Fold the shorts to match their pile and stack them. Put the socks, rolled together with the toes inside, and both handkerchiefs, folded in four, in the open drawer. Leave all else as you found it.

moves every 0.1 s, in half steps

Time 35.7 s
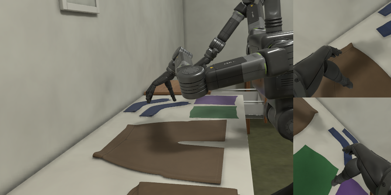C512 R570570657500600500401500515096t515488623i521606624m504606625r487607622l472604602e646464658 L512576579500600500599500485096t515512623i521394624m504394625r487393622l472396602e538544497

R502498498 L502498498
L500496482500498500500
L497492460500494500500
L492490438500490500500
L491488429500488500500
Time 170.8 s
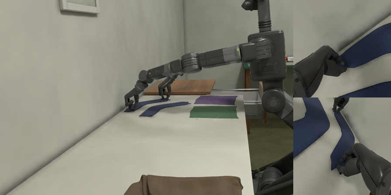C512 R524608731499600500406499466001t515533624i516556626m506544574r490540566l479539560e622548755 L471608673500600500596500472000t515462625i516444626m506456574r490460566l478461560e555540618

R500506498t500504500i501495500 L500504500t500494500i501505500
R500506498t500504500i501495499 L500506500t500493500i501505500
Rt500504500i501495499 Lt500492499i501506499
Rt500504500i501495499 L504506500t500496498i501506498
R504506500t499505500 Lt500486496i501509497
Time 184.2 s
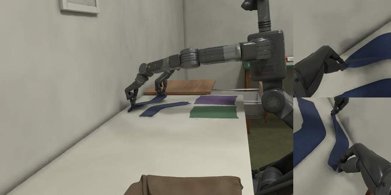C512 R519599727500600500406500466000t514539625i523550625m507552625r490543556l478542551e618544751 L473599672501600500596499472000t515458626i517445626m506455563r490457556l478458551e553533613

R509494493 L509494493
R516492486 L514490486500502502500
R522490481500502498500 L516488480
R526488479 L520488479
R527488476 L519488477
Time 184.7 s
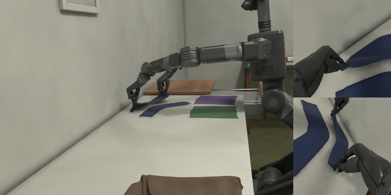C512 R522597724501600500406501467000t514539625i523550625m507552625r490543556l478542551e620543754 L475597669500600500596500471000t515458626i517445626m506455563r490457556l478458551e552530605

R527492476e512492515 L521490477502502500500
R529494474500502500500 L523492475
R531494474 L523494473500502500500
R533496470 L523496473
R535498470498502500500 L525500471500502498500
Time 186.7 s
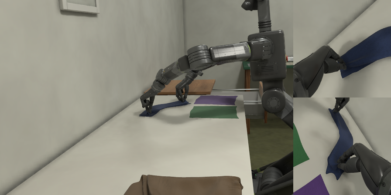C512 R551606698501600500404501472000t514539625i523550625m507552625r490543556l478542551e629548761 L496606644500600501594500465000t515458626i517445626m506455563r490457556l478458551e557529571

R506502497
L502496502
R502498502500502500500
hold
hold
R504498501t506538480i496483491 L504498500t504461481i507537479
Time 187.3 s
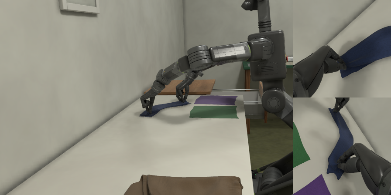C512 R551606697501600500404501473000t514539625i523550625m507552625r490543556l478542551e629549761 L496606644500600501594500465000t515458626i517445626m506455563r490457556l478458551e557529571

R506500503t504526488i498492496m498492494r500499502l500499501 L506500499t503475489i505526487m500500502r500501502l501501501
R508502503t502501497i501512501m499509499r500499503l501499503 L508502499t500501498i500502497m500502506r500502506l500501503
R508502503t501482499i501521500m499520500r500498508l501498507 L508502499t501516499i499484499m500501507r500503507l501503506
R508500503t501477500i501523500m500520501r500498507l501499505 L508500497t501521498i499480499r500501507l501502507
R508500503t500478501i500517499m500516501 L508498497t501522499i499480500m500500502
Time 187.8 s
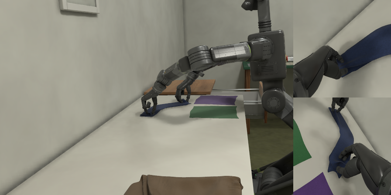C512 R552607698501600500404501473025t515528624i524568626m506569625r490541563l478540557e630549762 L497607643500600501594500465009t515469625i516435625m506456570r490460563l479461557e557529570

R508498501t500491500i500507499m500506500r500499503l500500502 L508496499t500511499i500492500m500500502r500499503l500500502
R508498501i500501500r500500502 L508496499t500502500i500499500m500501504r500500502l500500501
R508498503m500499500 L508496499i500502500e500492500
R508498503l500500501 L508498499
R508498501 L508496499
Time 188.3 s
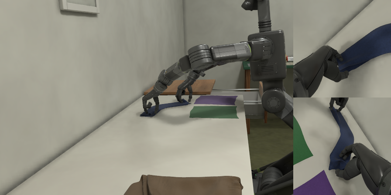C512 R554607698501600500404501473041t515519624i524574625m506574625r490540566l478540559e631549762 L499606643500600501594500465022t516479624i515427625m506457574r490460566l479461559e557528569

R506498501 L508498497
R504498501l501499501
hold
hold
hold
L504498501
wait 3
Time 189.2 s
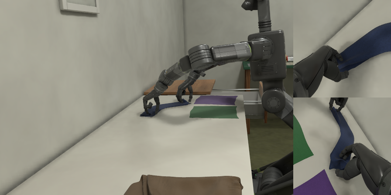C512 R554607698501600500404501473040t515519624i524574626m506574625r490540566l479539560e631549763 L500607642500600501594500465022t516479624i515427625m506457574r490460566l479461559e558528568

R502486502 L502480502
R504474501500500502500 L502464502498502500500
R504468500 L502452502498506500500
R502472500 L504450501498510500500
R502476502e499482504 L510448501500518500500
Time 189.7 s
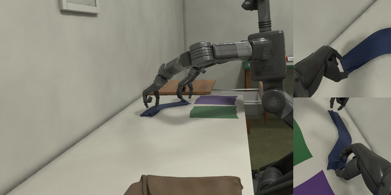C512 R555601698500600500404500473040t515519624i524574626m506574625r490540566l479539560e631547764 L500597643500600499592500460022t516479624i515427625m506457574r490460566l479461559e558525567

R504480501 L518448500500528500500
R504480501 L530450500500532500500
R506482501 L540452499500532500500
R506486501 L546458500500532500500
R506490503 L548462500500530500500e518484470
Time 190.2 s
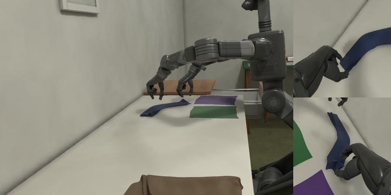C512 R556597699500600500404500473040t515519624i524574626m506574625r490540566l479539560e632544764 L509586642500600500576500436022t516479624i515427625m506457574r490460566l479461559e563521559

R506494503 L548468500500526500500e517486474
L542474501500520500500e514492480
R504496501 L526484501500512500500
hold
hold
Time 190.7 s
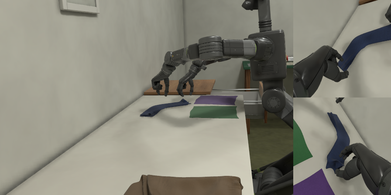C512 R556597699500600500404500473040t515519624i524574626m506574625r490540566l479539560e632543765 L516582642499600500568500427022t516479624i515427625m506457574r490460566l479461559e566519554

L502498502
hold
R504496501
R505498505 B500500502
R505498507 B500501504
R507498511498502502500 B500502505
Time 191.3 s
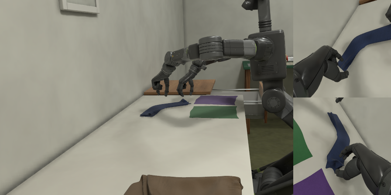C512 R556597699500600500404500473040t515519624i524574626m506574625r490540566l479539560e632543765 L516582641499600500568500427022t516479624i515427625m506457574r490460566l479461559e566519554

R510498513 B500502506
R510498515500504500500 B500502508
R512498519 B501502509
R513498521500504500500 B501502510
R515498522500506500500 B501503512
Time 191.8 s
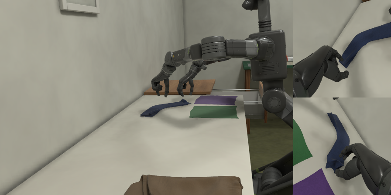C512 R556596699500600500404499473040t515519624i524574626m506574625r490540566l479539560e632543766 L515581636499600500570500429022t516479624i515427625m506457574r490460566l479461559e568519550

R515498526500506500500 B500504513
R518498528500506500500 B500504514
R520498528500506500500 B500504515
R520498532500506500500 B501504517
R519498536500506500500 B501504518
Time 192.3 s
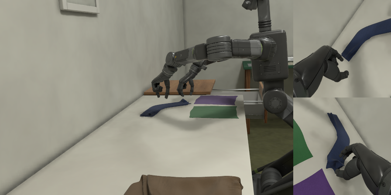C512 R556597699500600500404499473040t515519624i524574626m506574625r490540566l479539560e631543767 L515581626499600500574500433022t516479624i515427625m506457574r490460566l479461559e572519543

R521498538500508500500 B501504519
R523498539500508500500e531490520 B500505519
R525498539500508500500 B500505520
R525498541500508500500 B501506521
R525498541500508500500 B501506522
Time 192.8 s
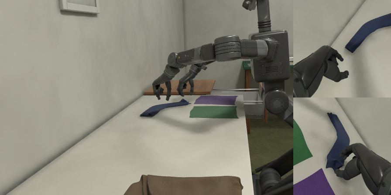C512 R557597699499600500404499473040t515519624i524574626m506574625r490540566l479539560e630542768 L516582615499600500578500438022t516479624i515427625m506457574r490460566l479461559e579519534

R524498543500510500500 B501506523
R526498545500510500500 B501506523
R528498547500510500500 B501506524
R528498547500510500500 B501506524
R528498547500510500500 B501506525
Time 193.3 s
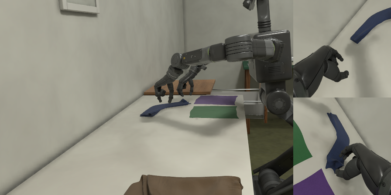C512 R556597699499600499404499473040t515519624i524574626m506574625r490540566l479539560e629541768 L517582599500600500583500445022t516479624i515427625m506457574r490460566l479461559e587519525

R528498549500510500500 B501506525
R528498549500510500500 B500506526
R530498551502510500500 B500507526
R530500549502510500500 B501507526
R528498547500510500500 B501507525
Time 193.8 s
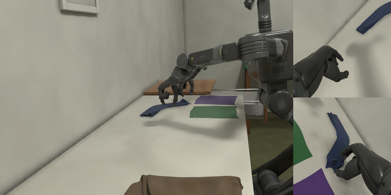C512 R556597699499600500404499473040t515519624i524574626m506574625r490540566l479539560e629538768 L521581581499600500589500454022t516479624i515427625m506457574r490460566l479461559e597519515

R526498549500510500500 B501506525
R528498549500510500500 B501506525
R530498549500510500500 B501506525
R528498547500510500500 B501507525
R526498545500510500500 B501506524
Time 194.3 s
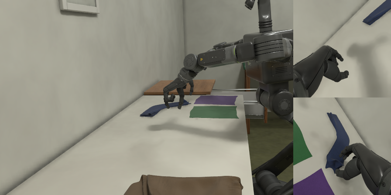C512 R556597700499600500404499473040t515519624i524574626m506574625r490540566l479539560e630535767 L525581567500600499592500461022t516479624i515427625m506457574r490460566l479461559e608519506

R525498543500508498500 B501506524
R526498545500508498500 B500506523
R526498545500510500500 B500506523
R525498541500510500500 B501505522
R525500539500508500500 B501505521
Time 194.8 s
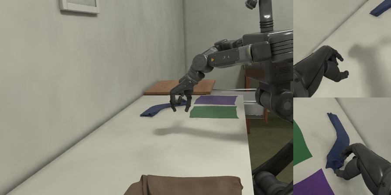C512 R556596699500600500404499473040t515519624i524574626m506574625r490540566l479539560e631530764 L532581551500600499595500470022t516479624i515427625m506457574r490460566l479461559e618519499

R521500540500508500500 B501505520
R521498538500508500500 B501505519
R520498534500506500500 B501505519
R518498532500506500500 B500505517
R518498530500506500500 B500504516
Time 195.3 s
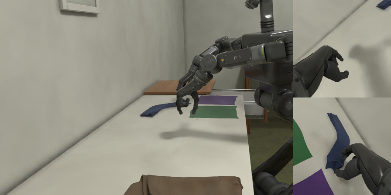C512 R556596699499600499404499472040t515519624i524574626m506574625r490540566l479539560e632526761 L537581540500600499597500477022t516479624i515427625m506457574r490460566l479461559e627519494

R518498528502506500500e531494502 B500504515
R515500526500506500500 B501503514
R511498525500506500500 B501503513
R513500521 B501503511
R510500519500504500500 B500503510
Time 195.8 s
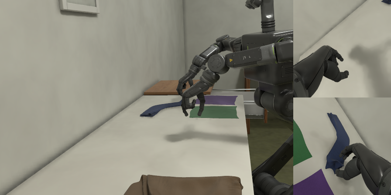C512 R556597699499600500404499472040t515519624i524574626m506574625r490540566l479539560e633523759 L542581532500600499598500482022t516479624i515427625m506457574r490460566l479461559e634519491

R510498517500504500500 B500502509
R508498513 B500502507
R505498511500502500500 B500502506
R505498507 B500501504
R504498503 B500500503
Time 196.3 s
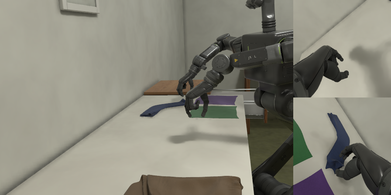C512 R556596699499600500404499472040t515519624i524574626m506574625r490540566l479539560e634522757 L544581528500600499599500484022t516479624i515427625m506457574r490460566l479461559e638519489

hold
R500500502
hold
R500498500
hold
hold
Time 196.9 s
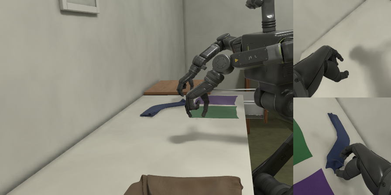C512 R556597699500600500404499472040t515519624i524574626m506574625r490540566l479539560e634521757 L545581528500600499599500485022t516479624i515427625m506457574r490460566l479461559e638519489

R496508499
R492516497
R491520495
R494520497
R496520499
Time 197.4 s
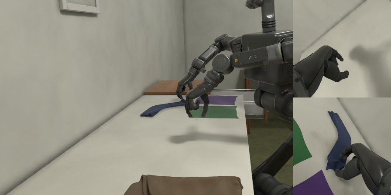C512 R554601699500600500404499472040t515519624i524574626m506574625r490540566l479539560e630523757 L545581528500600499599500485022t516479624i515427625m506457574r490460566l479461559e638519489

R498520498
R500520500502500500500
R502520500
R502512500
hold
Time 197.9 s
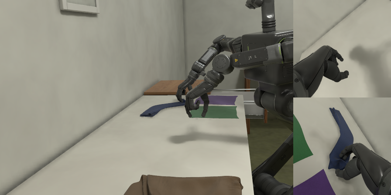C512 R554606699500600500404500472040t515519624i524574626m506574625r490540566l479539560e628524757 L545581528500600499599500485022t516479624i515427625m506457574r490460566l479461559e638519489

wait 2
R500500498
R500502498
R500504500
R500506500
R500506500
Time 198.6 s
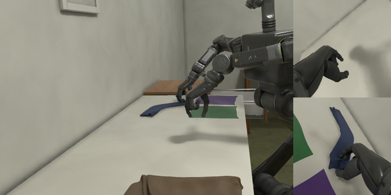C512 R554607699500600500404500472040t515519624i524574626m506574625r490540566l479539560e627524757 L545581528500600499599500485022t516479624i515427625m506457574r490460566l479461559e638519489

R500504500
R500504500
R502506500
R502506500
R502506500
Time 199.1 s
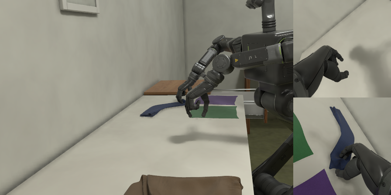C512 R554608699499600500404499472040t515519624i524574625m506574625r490540566l479539560e627524757 L545581528500600499599500485022t516479624i515427625m506457574r490460566l479461559e638519489

R500506500500500498500m500501500
hold
R502506500i500501500
Rm501502501
Ri500502500
R500506500t500505500i500496500m500496500
R498506498
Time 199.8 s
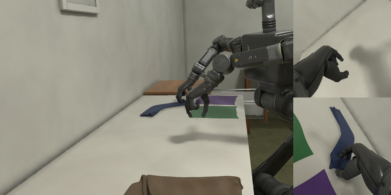C512 R554608699499600500404499472039t515519624i524573625m507573625r490540566l479539560e626525757 L545581528500600499599500485022t516479624i515427625m506457574r490460566l479461559e638519489

R496504499
R498504498t500504500i500496500m500496500
R498504498t500504500i500496500
R496504499m500497501
R496504499t500504500i500497501m500497501
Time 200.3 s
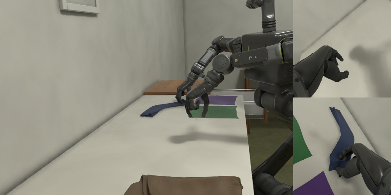C512 R553608698499600500404499472026t515526624i524567625m506567625r490540566l479539560e625525757 L545581528500600499599500485022t516479624i515427625m506457574r490460566l479461559e638519489

R496504499t500504500i500497501m500496501
R496506499t500504500i500497500m500496500
R496506499t500504500i500495500m500496500
R496506499t500504500i500496500m500496500
R496504499t500504500m500496500
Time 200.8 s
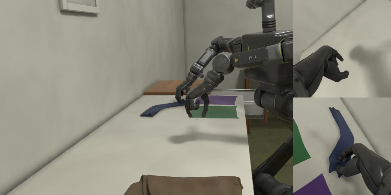C512 R551608698499600500404499472014t515532624i523560625m506560625r490540566l479539560e624526756 L545581528500600499599500485022t516479624i515427625m506457574r490460566l479461559e638519489

R496506499t500504500i500496500m500496500
R496506499t500504500m500496501
Rt499504500i501497501m500497501
Rt499505500i501497501m500497501
Rt500505500i501497501m500496501
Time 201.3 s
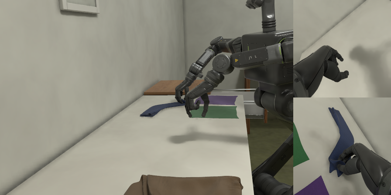C512 R550608697499600500404499472003t515537625i524554625m506555625r490540566l479539560e622526756 L545581528500600499599500485022t516479624i515427625m506457574r490460566l479461559e638519489

Rt500506500i500495500m500495500
Rt500507500i500495500m500495500
Ri500495499m500499499
R504506501t501518494i498492497m499492496r500500499l500500499
Rt503532486i495486494m499486492r500500497l500500497
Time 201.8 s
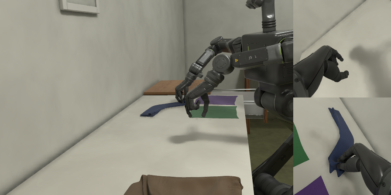C512 R550608697499600500404499472000t515537626i525550626m506552626r490540566l479539560e622526756 L545581528500600499599500485022t516479624i515427625m506457574r490460566l479461559e638519489

Rt505541478i494482491m498481489l501500497
Rt505540479i495481491r500500497
Rr500500497l501501497
hold
Rr500500497
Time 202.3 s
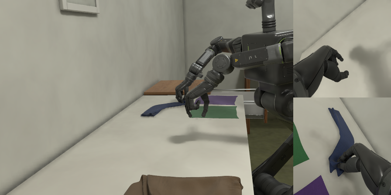C512 R550608697499600500404499472000t515539626i523551626m507551625r490540561l479540555e623526756 L545581528500600499599500485022t516479624i515427625m506457574r490460566l479461559e638519489

R498498500r500500497l500500498
R496494499503500492500l500500498
R492490497504500487500r500501497l500500498
R490484497504500483500l500501498
R490480497504500483500
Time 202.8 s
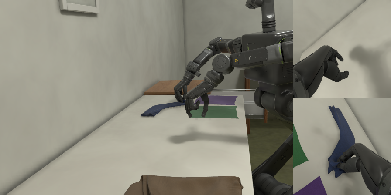C512 R549606697507600502404508472000t515539626i523551626m507551625r490541558l479540552e620527756 L545581528500600499599500485022t516479624i515427625m506457574r490460566l479461559e638519489

R487478496506500481500r500501499
R485480496505500479500l500501499
R485482494505500477500r499501499
R485486494507500477500r499501499
R485488494507500479500
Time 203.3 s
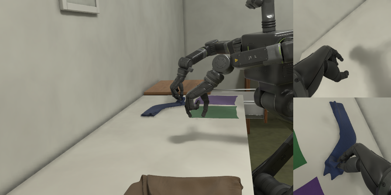C512 R546602696526596507408527473000t515539626i523551626m507551625r490542556l478542551e611530753 L544581528500600499599500485022t516479624i515427625m506457574r490460566l479461559e638519489

R485490496506500481500r500501499
R489492495504500483500
R492494497505500489500
hold
hold
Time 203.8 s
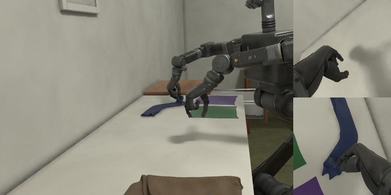C512 R543600696538592511412540474000t515539626i523551626m507551625r490543556l478542551e603532750 L544581528500600499599500485022t516479624i515427625m506457574r490460566l479461559e638519489

R502498500500500500500
hold
hold
R496498499501500494500
R489498495502500488500
R485496492504500485500
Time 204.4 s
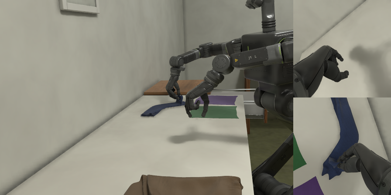C512 R542600695543589512414545475000t515539626i523551626m507551625r490543556l478542551e600533748 L545581528500600499599500485022t516479624i515427625m506457574r490460566l479461559e638519489

R483498492506500483500
R481498494506498481500
R479500495505500479500
R479500493505500479500
R479502493506500481500
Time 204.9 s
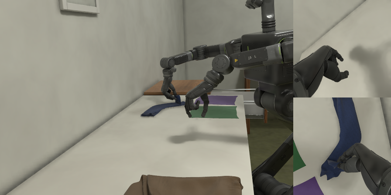C512 R537600693558579517424561477000t515539626i523551626m507551625r490543556l478542551e589536741 L544581528500600499599500485022t516479624i515427625m506457574r490460566l479461559e638519489

R479504493504500485500
R481508492504500487500
R481510494505500489500
R483512494503500490500
R485512496503500492500
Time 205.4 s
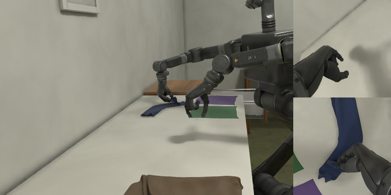C512 R532603692567572519431570480000t515539626i523551626m507551625r490543556l478542551e580538733 L544581528500600499599500485022t516479624i515427625m506457574r490460566l479461559e638519489

R487510496503500494500
R494504497501500496500
R500500498
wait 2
Rt504535482i496484492m498485491r500500501l500500501
Rt502518491i499498498m499497496r500499504l501498502
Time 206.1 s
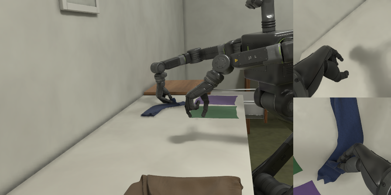C512 R530604691569570520433572480000t515539626i523551626m507551625r490543556l478542551e577539730 L544581528500600499599500485022t516479624i515427625m506457574r490460566l479461559e638519489

Rt501497498i501509500m500510500r500498508l501498505
Rt500489499i501513499m500514500r500498505l501498508
Rt500486500i501514499m500514501
Rt500489501i500509500m500508501r500500502
Rt500496500i500503500m500502500r500500502
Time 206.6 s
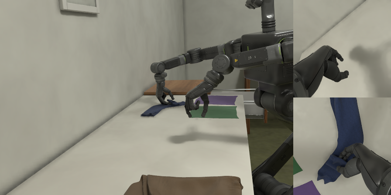C512 R530604691569570520433572480023t515528624i524566625m506566625r490540563l479539559e577539730 L544581528500600499599500485022t516479624i515427625m506457574r490460566l479461559e638519489

Rr500500502
Rt500501500m500499500r500500502
Rr500500502
hold
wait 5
R488486498498498502500
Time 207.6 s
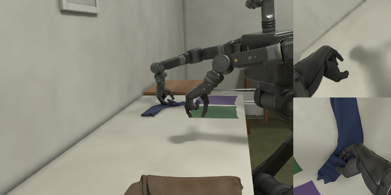C512 R530604691569570520433572480022t515528624i524566625m506565625r490540566l479539559e577539730 L544581528500600499599500485022t516479624i515427625m506457574r490460566l479461559e638519489

R475474495499498506500e489486489
R475466493499500510500
R485466496498500512500
R506462503495500521500
R523458507492500529500
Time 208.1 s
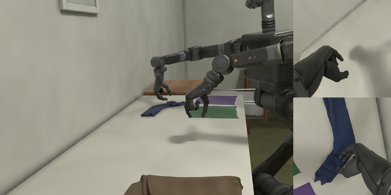C512 R526596690561577519426564478022t515528624i524566625m506565625r490540566l479539559e578536731 L544582528500600499599500485022t516479624i515427625m506457574r490460566l479461559e638519489

R538460511490500535500
R544468513488500536500
R548480514488500536500
R548492514488500536500
R550500514490500535500
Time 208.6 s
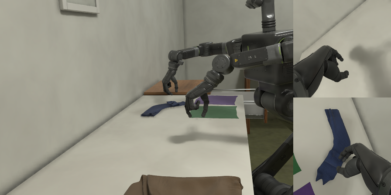C512 R537591694530595509409531473022t515528624i524566625m506565625r490540566l479539559e600531748 L544581528500600499599500485022t516479624i515427625m506457574r490460566l479461559e638519490

R550504514490502533500
R550510514490500531500
R548512512492500529500
R546516512493500525500
R539516509493500521500
